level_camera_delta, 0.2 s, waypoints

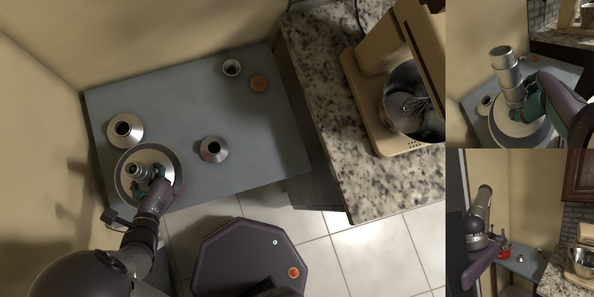R -193 837 79, -46 72 52, 75 0 66, 35, tips 16 12 124, 16 80 125, 6 45 63, -10 43 56, -22 42 51. Base. Camera 1803, 0 98 17, 100 0 0

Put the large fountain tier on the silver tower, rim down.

R500500500500500500496t497490500i499507500m500500501r500500500l500500500 B500500500
